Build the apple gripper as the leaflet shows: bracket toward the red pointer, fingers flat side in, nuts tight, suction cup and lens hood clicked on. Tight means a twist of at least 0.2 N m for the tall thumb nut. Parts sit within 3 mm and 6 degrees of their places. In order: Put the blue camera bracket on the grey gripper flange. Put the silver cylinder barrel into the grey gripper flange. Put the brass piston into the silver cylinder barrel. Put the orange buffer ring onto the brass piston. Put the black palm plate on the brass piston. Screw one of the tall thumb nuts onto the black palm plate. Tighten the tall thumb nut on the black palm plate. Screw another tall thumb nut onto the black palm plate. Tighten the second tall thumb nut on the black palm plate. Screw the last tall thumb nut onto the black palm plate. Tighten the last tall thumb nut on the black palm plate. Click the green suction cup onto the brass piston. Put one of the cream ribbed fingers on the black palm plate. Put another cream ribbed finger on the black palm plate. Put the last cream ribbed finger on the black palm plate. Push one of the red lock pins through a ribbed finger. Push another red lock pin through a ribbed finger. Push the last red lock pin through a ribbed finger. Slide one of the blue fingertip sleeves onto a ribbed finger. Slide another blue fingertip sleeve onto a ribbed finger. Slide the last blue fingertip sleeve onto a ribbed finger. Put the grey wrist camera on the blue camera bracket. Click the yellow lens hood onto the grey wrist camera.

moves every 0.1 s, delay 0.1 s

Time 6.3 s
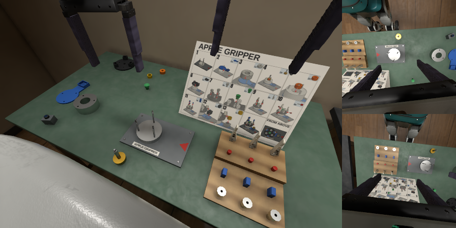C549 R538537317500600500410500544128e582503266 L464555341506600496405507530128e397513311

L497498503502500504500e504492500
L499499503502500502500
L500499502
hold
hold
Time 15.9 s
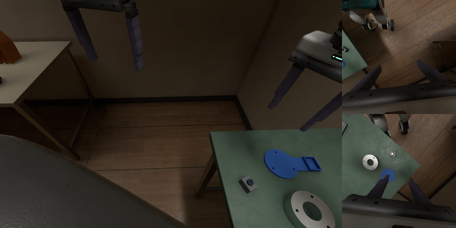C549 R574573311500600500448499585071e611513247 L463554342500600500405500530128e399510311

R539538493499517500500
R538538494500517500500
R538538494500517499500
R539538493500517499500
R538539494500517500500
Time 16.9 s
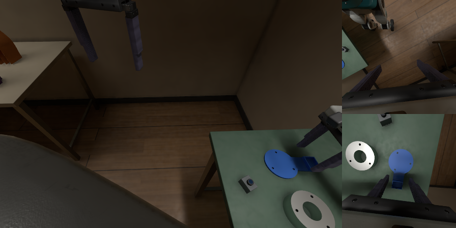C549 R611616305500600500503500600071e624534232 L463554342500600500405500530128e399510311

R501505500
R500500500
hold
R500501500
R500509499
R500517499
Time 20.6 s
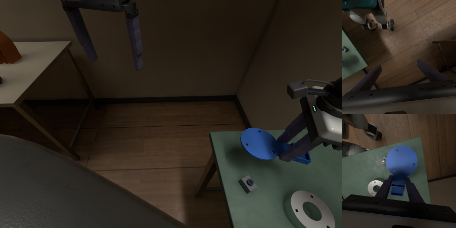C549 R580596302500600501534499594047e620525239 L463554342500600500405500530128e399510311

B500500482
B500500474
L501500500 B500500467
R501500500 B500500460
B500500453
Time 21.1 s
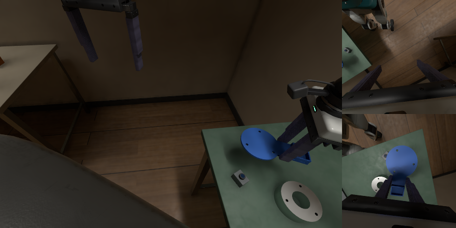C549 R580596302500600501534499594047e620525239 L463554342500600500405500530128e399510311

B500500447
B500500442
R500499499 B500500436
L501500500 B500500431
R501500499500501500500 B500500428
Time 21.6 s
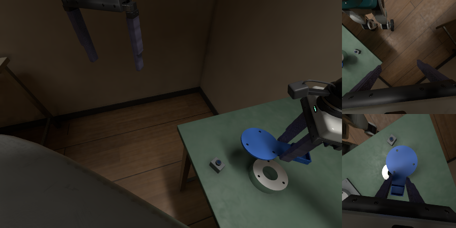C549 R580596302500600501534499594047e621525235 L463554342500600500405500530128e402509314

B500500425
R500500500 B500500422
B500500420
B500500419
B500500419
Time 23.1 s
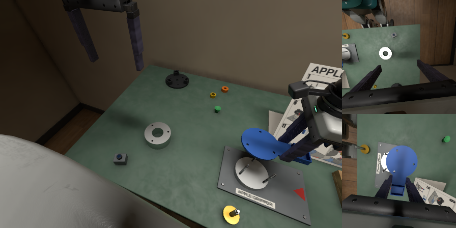C549 R580596302500600501535499594047e621525238 L464554343500600500405500530128e399509311

B500500457
B500500464
R499499501 B500500472
L499500500 B500500479
B500500486
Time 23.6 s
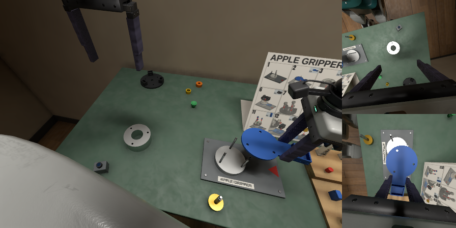C549 R580596302500600501535499594047e620525238 L463554343500600500405500530128e399509311

R499500500500499500500 L499500500
hold
L499500500
hold
hold
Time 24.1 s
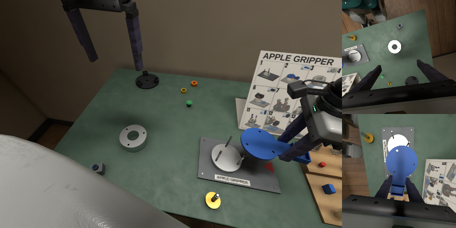C549 R580596302500600501534499594047e620525239 L463554343500600500405500530128e399510311

R487498503500496500500
R473496505500492500500
R464498507500489500500
R464503507500489501500
R477511504500493501500
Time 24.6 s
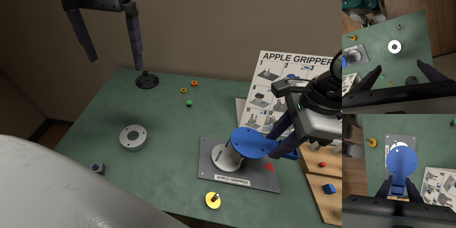C549 R570596304500600501524499597047e616524245 L463554343500600500405500530128e399510311

R491516502
R498512500
hold
hold
hold
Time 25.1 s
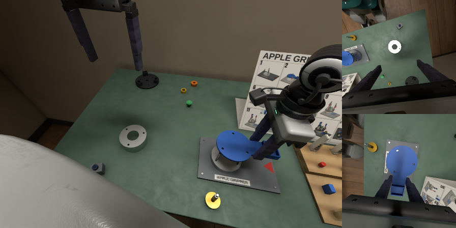C549 R563601305500600501518500598047e614527249 L463554343500600500405500530128e399510311

R500503500499499500500
R500506500
R499506500
R499504500
R500502500
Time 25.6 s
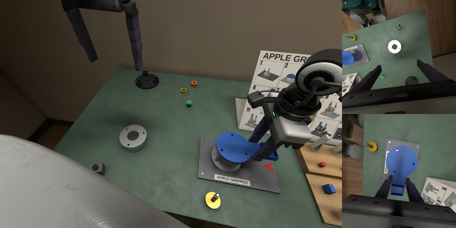C549 R563603305500600500517501599047e613528250 L463554343500600500405500530128e399510311

hold
R500500500
hold
R500500500
R500505500
R500509500
R500509500
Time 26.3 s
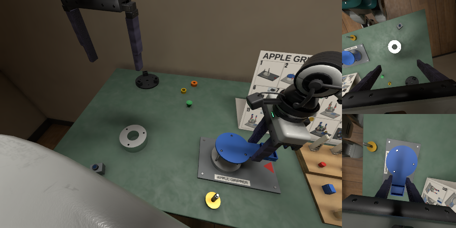C549 R563604305500600500517500599047e613529250 L463554343500600500405500530128e399510311

R500506500
R500503500
hold
hold
R500510500
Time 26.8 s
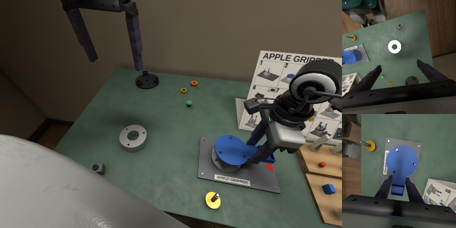C549 R563607305500600500517500599047e613530250 L463554343500600500405500530128e399510311

R500521499
R500526500
R500524500
R500517500e498505503
R500510500
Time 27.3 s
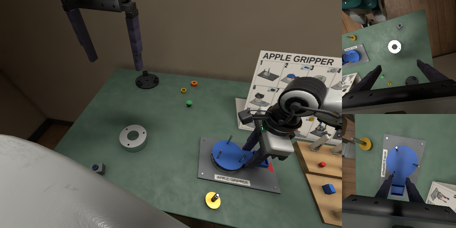C549 R563616305500600499517501598047e613536251 L463554343500600500405500530128e399510311

R500505500
hold
hold
R500502499499500499514 L501514496500500500495
R500502499499500499510 L501529492500499500500
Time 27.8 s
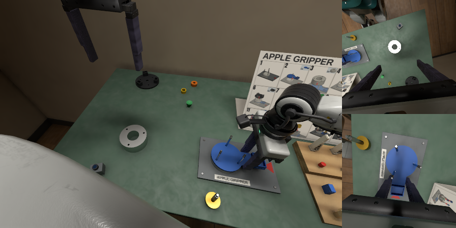C549 R563620305499600500517500599047e613536251 L463554343500600500405500530128e399510311

L501540489500498500500
L502547487500498500500
L502551485
L502551485500498499500e492514497
L502551485
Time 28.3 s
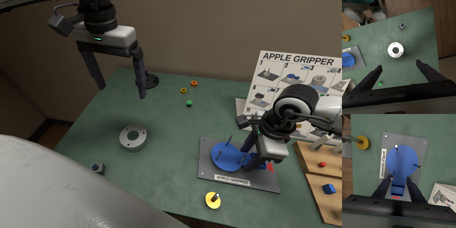C549 R563621305500600499517501599057e612536251 L464576336499600500404499527123e395518311

R500498500 L502551485500498500500
R501487500 L502551486500498500500
R502474499500501500500 L502549488
R509465493500504500500 L501540491500499499500
R518461487500506500500 L500529495e502505502
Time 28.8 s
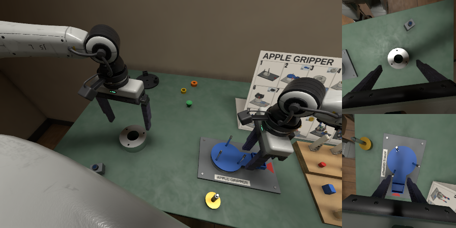C549 R564615305500600499518501598057e613533251 L465605328499600500403499524123e393526311

R524461482500508500500 L500515498
R527462480500509500500
R529464479499510500500 L500500500
R530465478499510500500
R531466478499510500500
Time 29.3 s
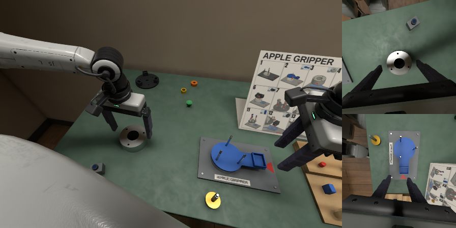C549 R577593295500600500533500594057e622524235 L465613327500600500403500523123e394527312

R531466478499510500500e509487468
R530465478499510500500
R530465478499510499500
R530465478499510499500
R530465478500510500500
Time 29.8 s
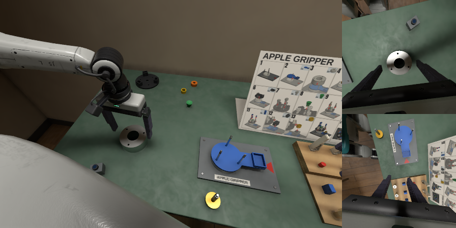C549 R594574283500600500550500586057e627518217 L465613327500600500403500523123e394527312

R530466478500510500500
R529468479499510500500
R523473484499508499500
R517481488499505499500
R509490493499503500500
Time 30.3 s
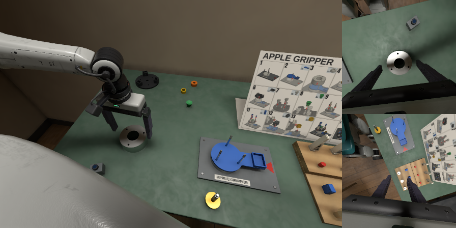C549 R609556272500600500565500576057e628516205 L465613327500600500403500523123e394527312

hold
hold
hold
hold
L500508500
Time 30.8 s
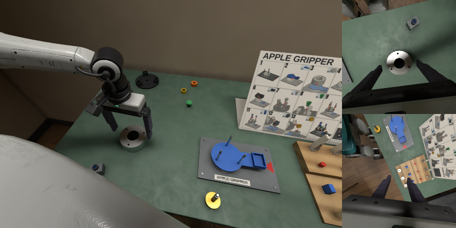C549 R611554270500600500567501574057e628516204 L465613327500600500403500523123e394527312

L499516500
L499519500
L500519500
L500518500
L500515500
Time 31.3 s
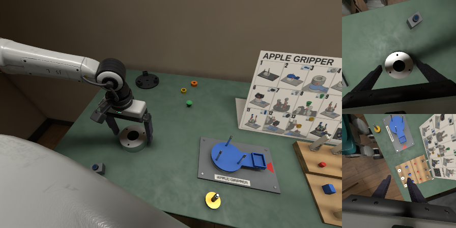C549 R611554270500600499567501574057e628516204 L465621327500600500403500523123e395530313

L500509500
hold
hold
hold
L500499500500500500460
L500499500500500500460
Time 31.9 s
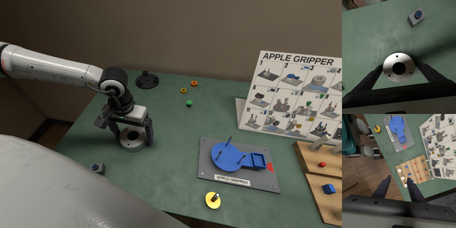C549 R611554270500600499567501574057e628516204 L465625327500600500403500523123e396531314

L500500500500500500460
L500500500500500500460
L500500500500500500460
L500500500500500500490
L502494500500501500490
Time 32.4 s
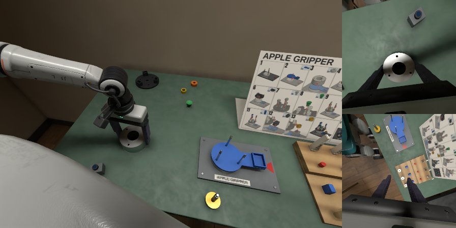C549 R611554270500600499567501574057e628516204 L465625327500600500403500523100e396531314

L506483499500502500490
L517473497500506500500
L531469492500510500500
L541472490501514500500e535481520
Re499497498 L546478489501516500500e543481522
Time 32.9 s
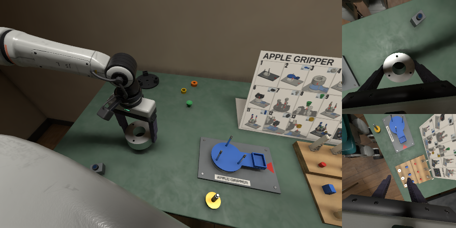C549 R611553270500600499567501574057e628516204 L475614325500600500406500535100e401527317

L547481489500516500500e545484519
L547482488499516499500e546486515
L548482488500516499500
L548482489500516499500
L547483489500516499500
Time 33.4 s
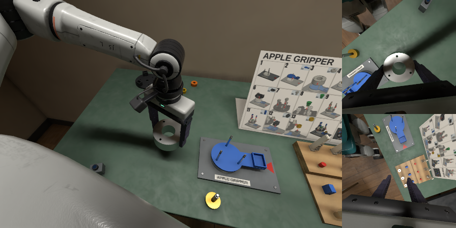C549 R611554270500600499567501574057e628515203 L501604319499600500421499562100e427518327

L547483489500516499500
L547483488500516499500
L547482488501516500500e547491495
L548483488501516500500e547492492
L548484488500516499500e545496490
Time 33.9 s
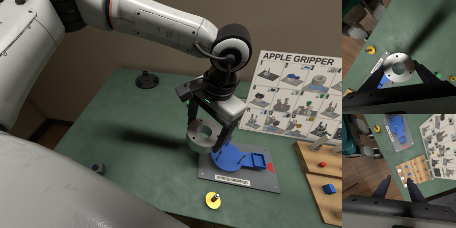C549 R611554270500600499567501574057e628515203 L527596312499600500445499583100e453515328

L545489489500515499500e541500489
L540497491500513499500e536504489
R500500500 L528506493500510499500
L513514497
L502514500
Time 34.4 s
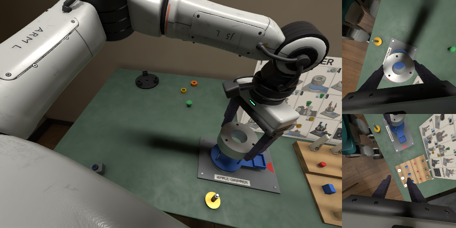C549 R611554270500600499567501574057e628515203 L548595307499600500466500594100e475516323

L499506501
hold
hold
L500500500
L500503501
L499504500
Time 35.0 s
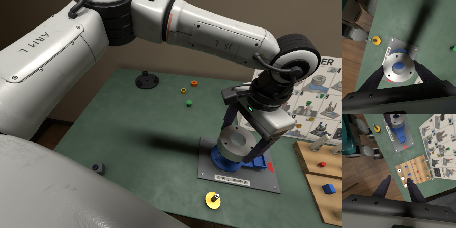C549 R611554270500600499567501574057e628515203 L548599308500600500466500594100e476519323

L499503500
L500501500
hold
hold
hold
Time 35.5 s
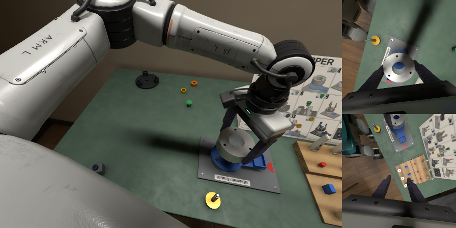C549 R611554270500600499567501574057e628515203 L548601308500600500466500594100e476520323

L499503500
L499508500
L500508500
L501504499
L500502499500501500500
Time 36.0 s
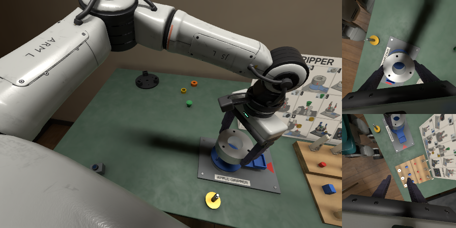C549 R611554270500600499567501574057e628515203 L548604308500600500466500594100e476521324

hold
hold
hold
hold
hold
hold
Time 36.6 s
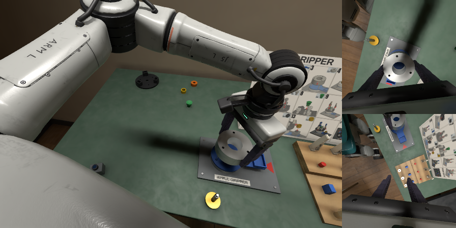C549 R611554270500600499567501574057e628515203 L548605308500600500467500594100e476522324

hold
L499497500
hold
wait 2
L500507500
L500517500
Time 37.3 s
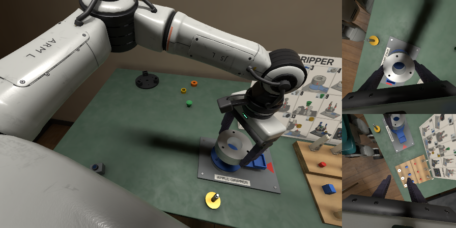C549 R611554270500600499567501574057e628515203 L548605308500600500466500594100e476522324

L500521500
L500519500
L500513500
L500508500
hold
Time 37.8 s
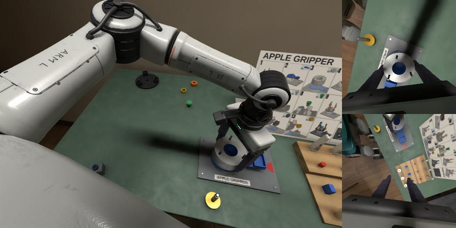C549 R611554270500600499567501574057e628515203 L548615308500600500467500594100e477527324

hold
L500501500500500500514
L500501500500500500510
hold
hold
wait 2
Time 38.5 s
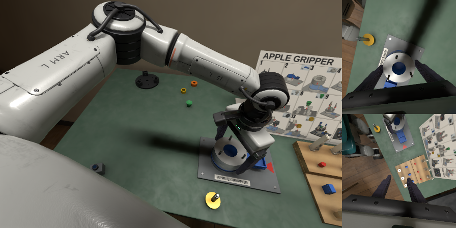C549 R611554270500600499567501574057e628515203 L548616308500600500466500594109e477528324

L499498499
L499488500
L500476499
L497471493500503500500
L492471484500508500500e494479499
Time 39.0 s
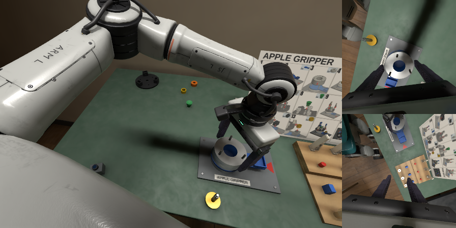C549 R611554270500600499567501574057e628515203 L548609307500600500467500594110e477525324

L485476472500514500500
L480482462500519500500
L478487458500522501500
L478491457500522501500
L479497458500521501500
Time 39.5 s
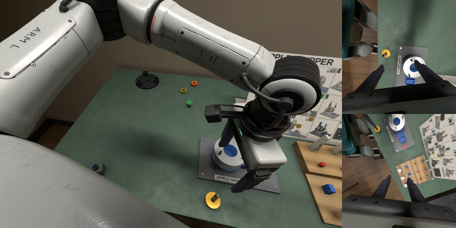C549 R611554270500600499567501574057e628515203 L538598289500600501499499600110e473517324

L481504463499518501500
L488512477499512501500e506503498
L495517490499505500500e505505499
L498512497
hold
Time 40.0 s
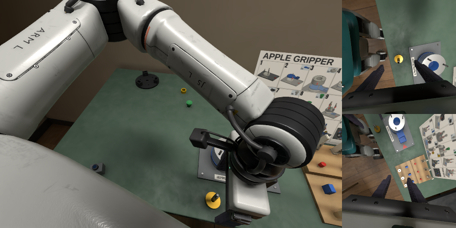C549 R611554270500600499567501574057e628515203 L532603276500600500522500598110e476517322

L500501500500500500500
hold
L500501500500500500460
L500508500500500500460
L500516501500500500460
L501520500
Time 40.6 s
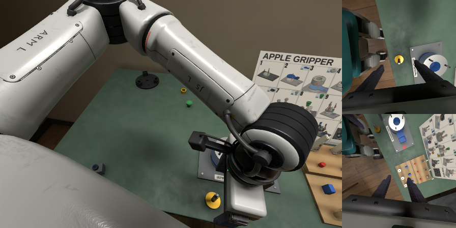C549 R611554270500600499567501574057e628515203 L531605276500600500522500598110e476518323

L500521500500500500460
L500519500500500500460
L500517500500500500466
L500510500
hold
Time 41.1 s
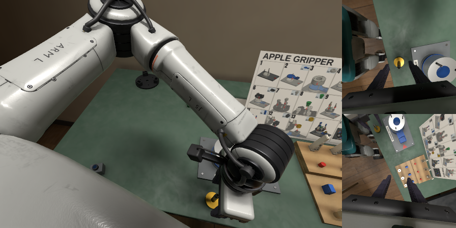C549 R611554270500600499567501574057e628515203 L532616276500600500522500598070e479524323

hold
hold
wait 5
L500501501
hold
hold
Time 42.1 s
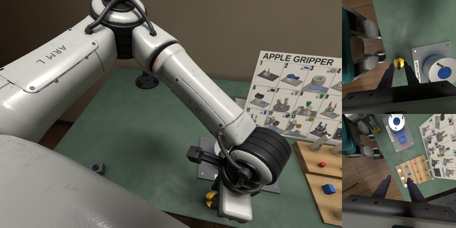C549 R611554270500600499567501574057e628515203 L531616276500600500522500598035e479525323

hold
L501500499500500500465
hold
L500500500
hold
hold
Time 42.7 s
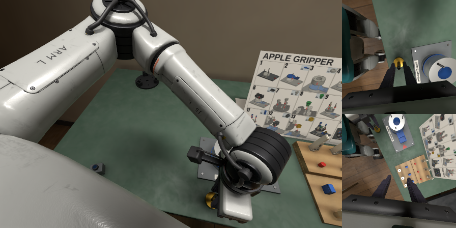C549 R611554270500600499567501574057e628515203 L532617276500600500522500598017e479525323

hold
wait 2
L500493500
L500482500
L501470502500499500500
L502459504500498500500
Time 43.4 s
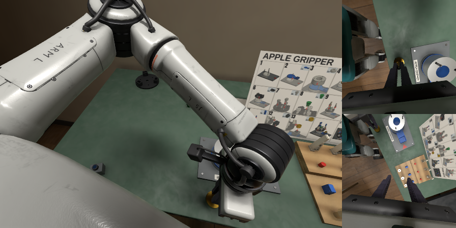C549 R611554270500600499567501574057e628515203 L532613276500600500522500598011e478523323

L505456510500495500500
L510459519500490500500
L515468528500486500500e491484499
L519477535500483500500e495491499
L521487539500480500500e499497499
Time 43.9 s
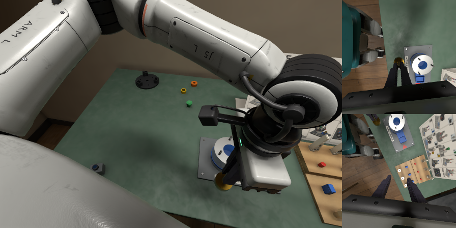C549 R611554270500600499567501574057e628515203 L536592284500600500508500600011e473513323

L522494542500479500500e502500499
L521500539501481500500
L518508533501483500500
L512514523501488499500
L505518511501495499500
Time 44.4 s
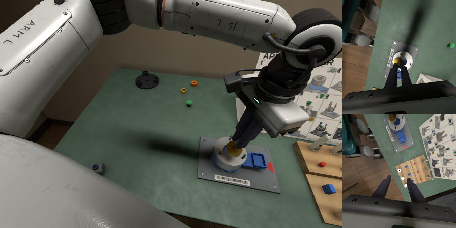C549 R611554270500600499567501574057e628515203 L547590305499600499471500596011e475514322

L501515503
L500507499500500500500
hold
hold
L500499500
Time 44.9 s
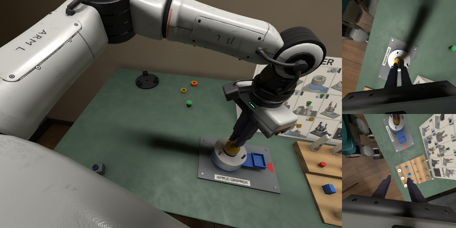C549 R611554270500600499567501574057e628515203 L548596308500600500467500594011e475517323

L500500500
L500503500
L500505500
L500505500
L500503500
hold
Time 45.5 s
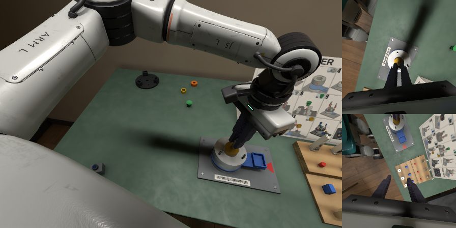C549 R611554270500600499567501574057e628515203 L548598308500600500467500594011e476518323

hold
hold
L500507500
L500515500
L500518500
L500515500
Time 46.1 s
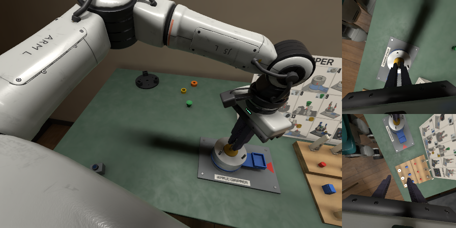C549 R611554270500600499567501574057e628515203 L548602308500600500467500594011e476521323

L500511500
L500507500
hold
hold
L500501500500500500540
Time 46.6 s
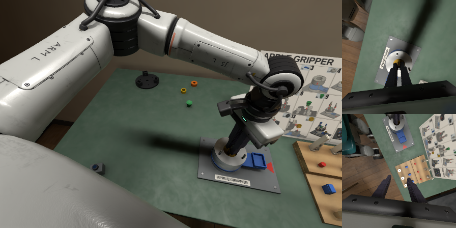C549 R611554270500600499567501574057e628515203 L548607308500600500467500594011e477523324

L500501500500500500540
L500501500500500500540
L500501500500500500540
L500501500500500500540
L500500500500500500524
hold
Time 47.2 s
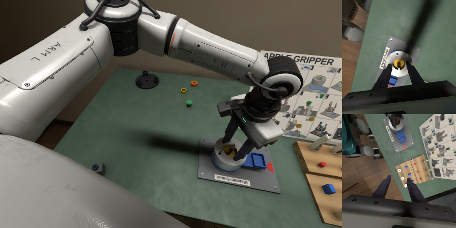C549 R611554270500600499567501574057e628515203 L548608308500600500467500594051e477523324

L500500500
hold
hold
L500498500
L500486500
L499474501500499500500
